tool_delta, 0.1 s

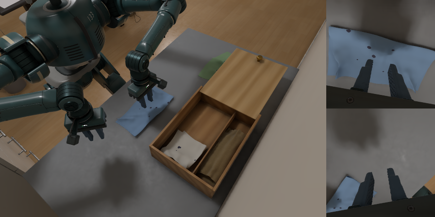R -263 622 354, 0 100 1, -98 0 -17, 26. L -107 675 533, 3 100 -1, -62 1 -78, 30. Base. Camera 739, -5 80 59, 100 6 0

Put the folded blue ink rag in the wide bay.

R500500500500500500500 L499500509
